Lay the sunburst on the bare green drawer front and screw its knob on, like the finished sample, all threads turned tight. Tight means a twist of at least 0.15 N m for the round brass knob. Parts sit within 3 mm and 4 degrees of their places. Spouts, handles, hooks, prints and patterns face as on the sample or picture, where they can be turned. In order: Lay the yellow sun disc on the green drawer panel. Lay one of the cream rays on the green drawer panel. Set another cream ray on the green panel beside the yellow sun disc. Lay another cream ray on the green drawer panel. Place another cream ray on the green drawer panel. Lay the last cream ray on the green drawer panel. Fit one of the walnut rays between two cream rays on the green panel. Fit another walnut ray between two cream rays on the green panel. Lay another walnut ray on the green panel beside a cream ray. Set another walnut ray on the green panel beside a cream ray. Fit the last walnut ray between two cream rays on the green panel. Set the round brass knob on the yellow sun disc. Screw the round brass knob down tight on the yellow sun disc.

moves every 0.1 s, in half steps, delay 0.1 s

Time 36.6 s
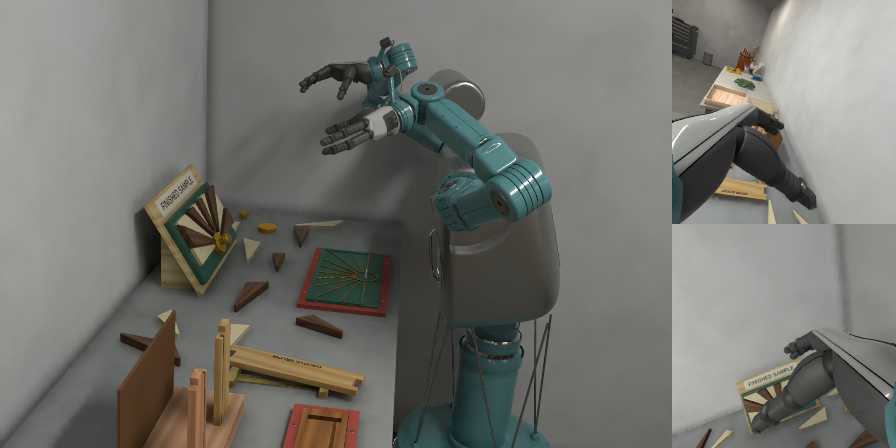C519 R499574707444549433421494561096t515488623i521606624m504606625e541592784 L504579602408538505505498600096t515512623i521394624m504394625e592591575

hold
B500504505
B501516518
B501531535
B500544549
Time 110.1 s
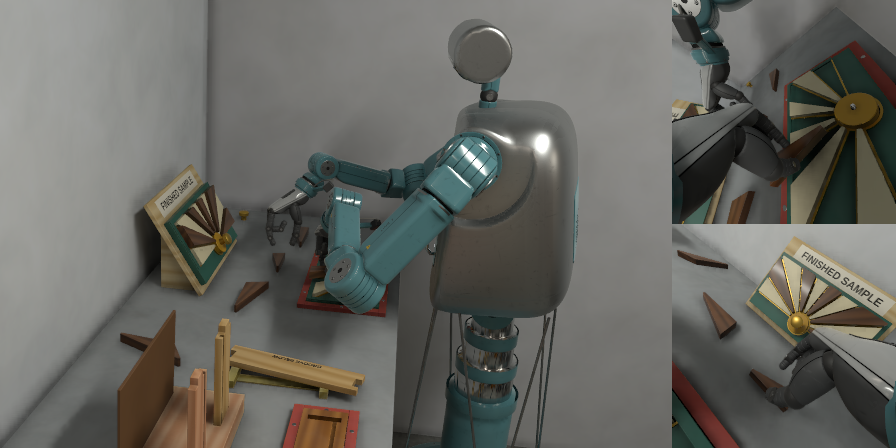C519 R478673703503596473401500489021t515522624i515572625m507544574e569640740 L508675672497600499536500407011t515471624i515435625m506455562e521644580

R492518510496516500500
hold
hold
hold
R500520500 L503510501
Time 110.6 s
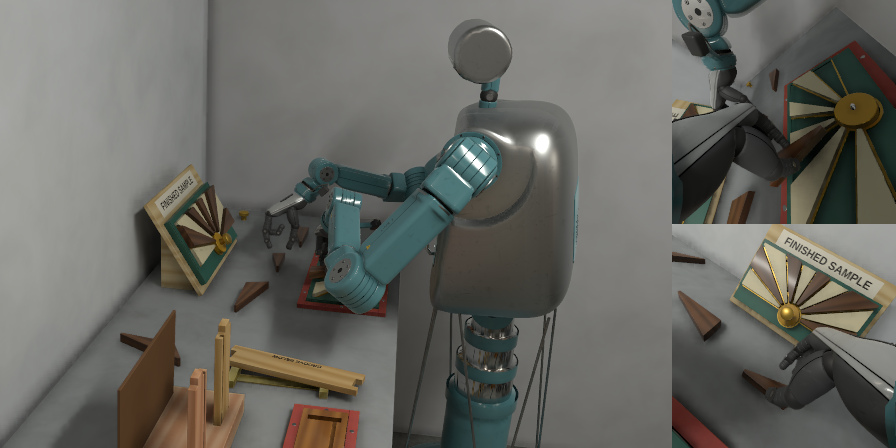C519 R477675704501596470400500496021t515522624i515572625m507544574e570641739 L508675672497600499536500407011t515471624i515435625m506455562e521644580

R499538498 L505520501
R499538498e503506498 L505518501
R500526500500502500500t500503500i500497500 L505510501
R499518503t500505500i500495500 L508504502
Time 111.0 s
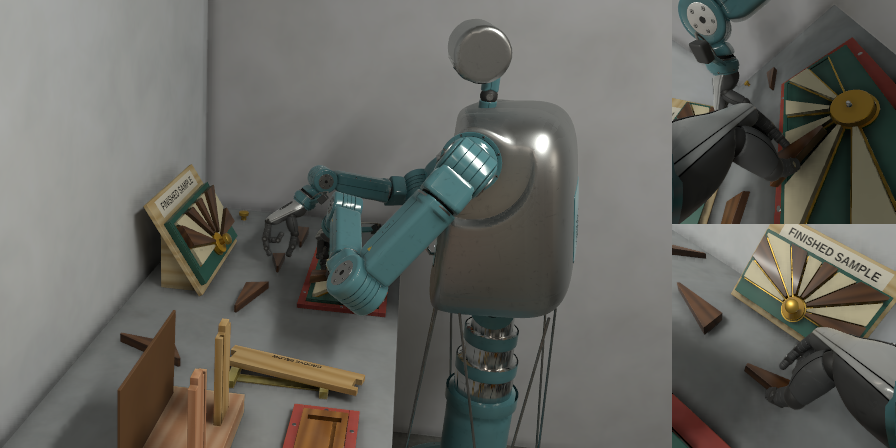C519 R477682704501596471400500496021t515522624i515572625m507544574e570643739 L509678672497600499536500407011t515471624i515435625m506455562e523646579

R500510500i500495500 L515502505
R500504500t500505500i500495500 L516500507
R500502500t500504500i500495500 L516500507
Rt500504500i500494500 L512500504
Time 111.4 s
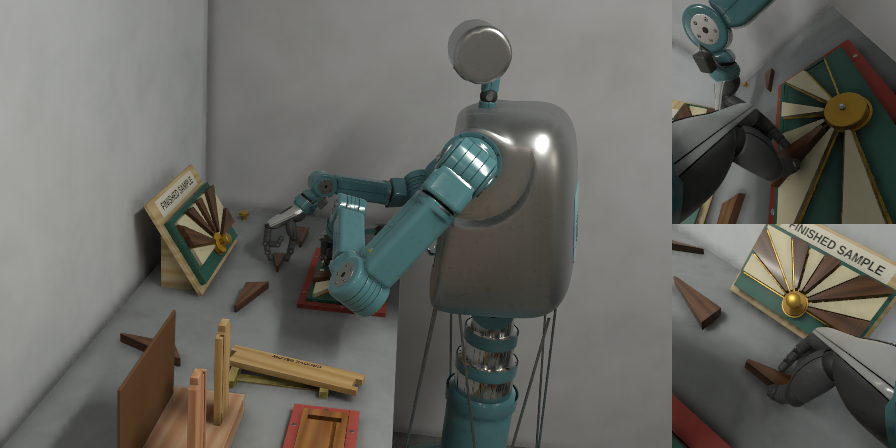C519 R477684704501596470400500497013t515527624i515566626m507544574e571643738 L512679674497600499536500407011t515471624i515435625m506455562e524647581

Rt500504500i500494500 L508500502
Rt500502499i500497499 L503500501501500497500
Rt501506498i501494498m500500498 L500500500501500495500t501492498i501507499
Rt501511497i502490497m500500497 Lt501497500i501502500
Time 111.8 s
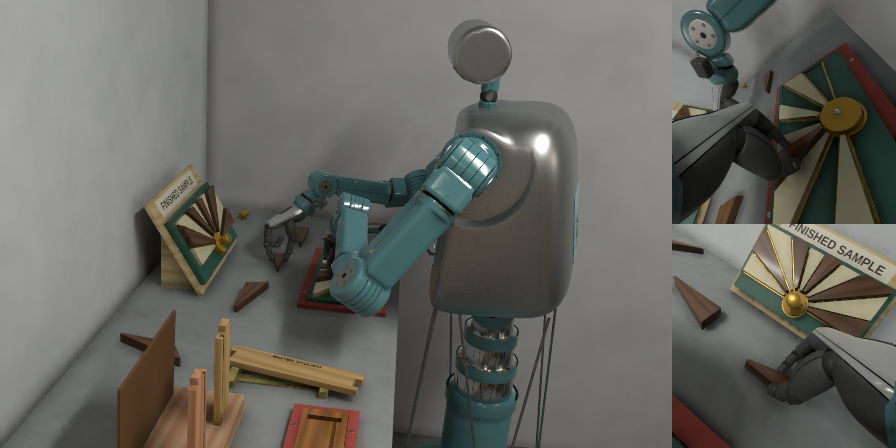C519 R477684704501596470400500497010t515528625i515563626m507544574e570643738 L513679674498600499536500407011t515471624i515435625m506455562e524647581

Ri502490497 Lt500501500i500499500
Rt501511497i502490497m500500497 Lt500502500
Rm500500497 Lt501502500i500499500
Ri501490497m500500497 Lt501502500i500498500
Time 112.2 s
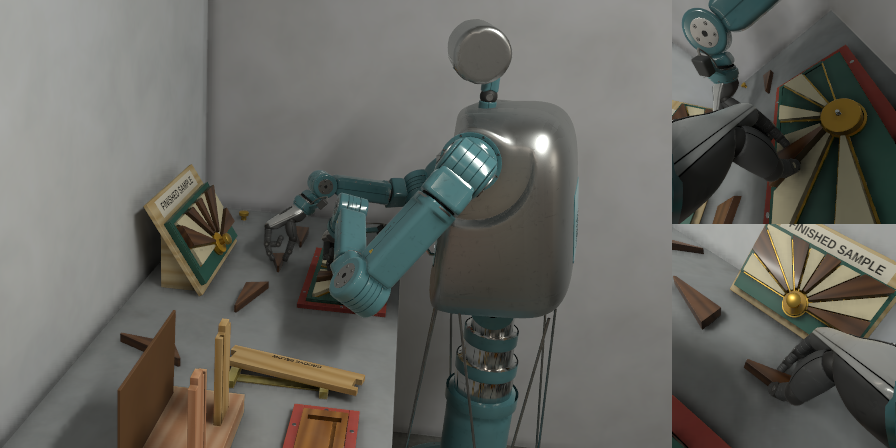C519 R477684704501596470400500497009t515530624i516563625m507544571e571643738 L513679674499600499536500407013t515472624i515433625m506455562e524647581

Rm500500497 Lt500504500i500496500
Lt500505500i500497500m500501503
Rm500500497 Lm500501506
Lt500502500
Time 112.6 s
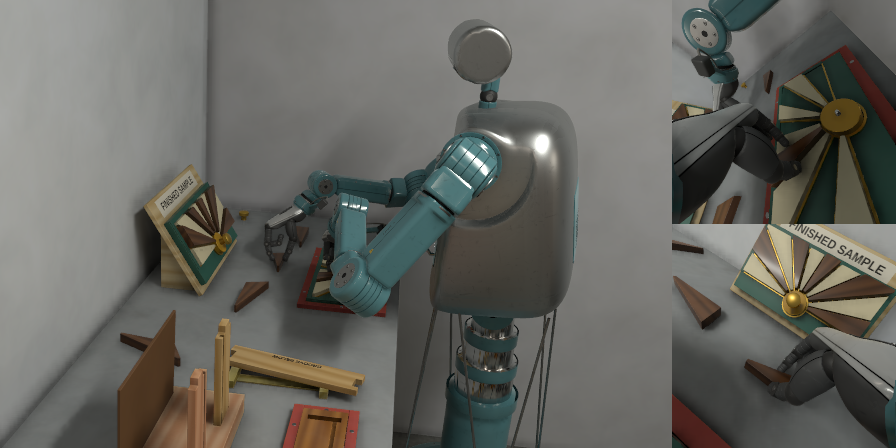C519 R477684704501596470400500497009t515530624i516563625m507544568e571643738 L513679674499600499536500407019t515477625i515430625m506456564e524647581

R500496500m500500497 Lm500500506
R502482499500498500500 Lm500500502
R503466498500494500500m500501497 L500496500m500500502
R510450494500486500500 L500484500m500500502
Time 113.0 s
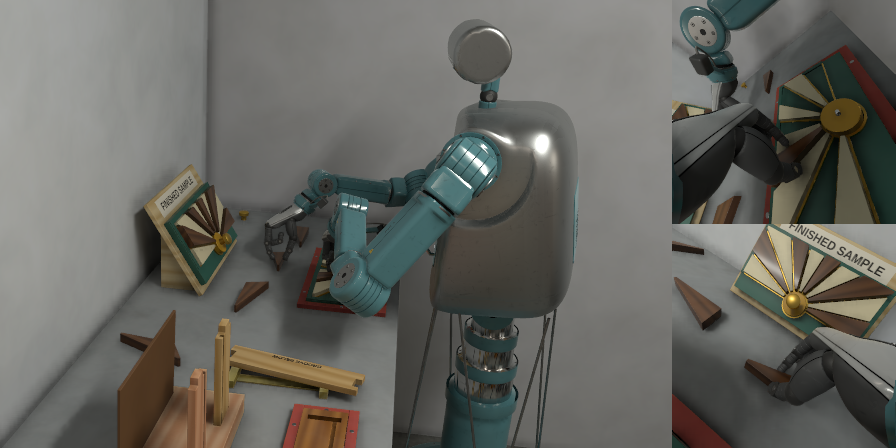C519 R477681704501596471400500496009t515530624i516563625m507544564e570642739 L513679674499600499536500407020t515478624i515429625m506456570e524647581

R520444490500476500500 L496472498500498500500
R528456488500468500500 L486466485500488500500m500500502
R528472485503464501500 L472468470500476500500t500502500i500497500m500500502
R530486484502462499500 L460478457500468500500t500506500i500494500m500500502
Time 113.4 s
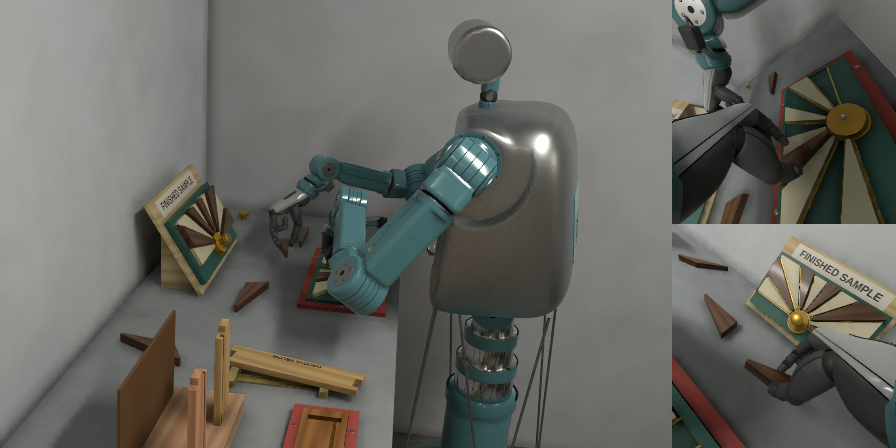C519 R482671701506596472403500477009t515530624i515563625m507545563e570639743 L511673672499600500541500409020t515478624i515429625m506457572e523645580

R530494484500462500500 L453490449500464500500m500500502
R530498484500464500500 L449498447500462500500
R530498484500464500500 L449500447500460500500
R530500484500462500500 L450500448500460500500e503494470
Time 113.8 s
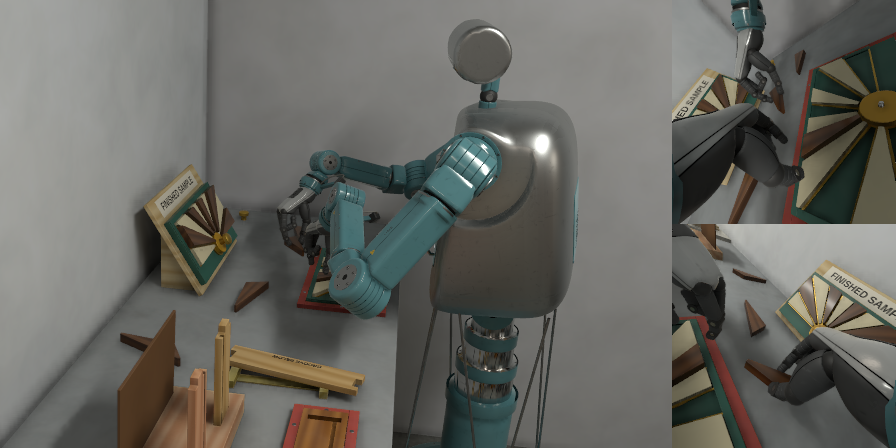C519 R489670698513596476413500451009t515530624i515563625m507545563e569637745 L501671661499600500564500423028t515483624i515423625m506457574e525645572

R530502484500462500500 L450500448498462501500
R530500484500464500500 L449500447498462501500
R530498484500464500500 L449500447500462500500
R532500483500464500500 L452500447500462500500
